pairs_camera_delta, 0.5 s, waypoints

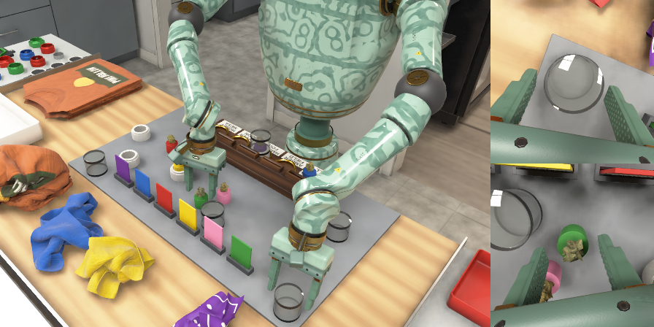R -111 64 1114, -6 84 54, -91 -27 32, 54. L 90 255 882, -17 91 39, -84 -34 42, 72. Base. Camera 1646, 2 -79 -61

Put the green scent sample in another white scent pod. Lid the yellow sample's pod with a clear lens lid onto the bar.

R: position x=-1 y=+16 z=+10 rotation rx=-0.1 ry=-0.1 rz=+0.0 | L: position x=-5 y=+24 z=+10 rotation rx=-0.5 ry=+0.0 rz=+0.0 | base forward=+0 left=+0 turn_left=+0.0
